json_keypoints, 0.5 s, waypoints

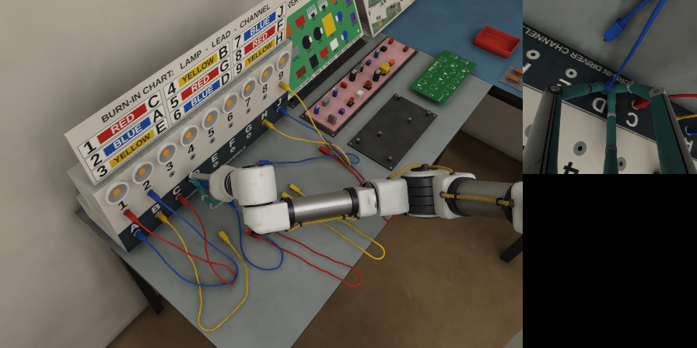R 737 -146 55, 69 -10 -72, 15 99 0, 5, tips 0 -15 198, 6 4 196, -1 5 196. Base. Camera 266 264 957, 32 -48 -82, -82 -57 1
{"arm": {"points": [654.1, -133.8, 140.7, 735.0, -158.6, 54.6, 738.8, -133.7, 54.7], "thumb": [0.0, -15.2, 198.1], "index": [5.6, 4.1, 196.2], "middle": [-1.5, 4.6, 196.4]}, "base": [0.0, 0.0, 0.000]}

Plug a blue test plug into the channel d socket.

{"arm": {"points": [650.4, -133.0, 139.0, 732.8, -154.9, 53.9, 735.8, -134.1, 54.0], "thumb": [0.0, -16.1, 198.2], "index": [6.3, 4.3, 196.3], "middle": [-0.9, 4.8, 196.6]}, "base": [0.0, 0.1, 0.000]}
